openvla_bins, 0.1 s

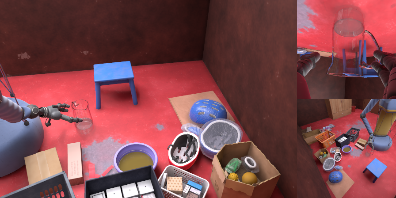R -463 92 1698, 61 9 79, -68 -45 58, 127, tips 0 -75 177, 15 74 178, -15 74 178. Camera 1293, -1 -79 -62

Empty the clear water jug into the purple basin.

134 130 137 128 128 128 212 128 128 128 128 128 128 128 128 128
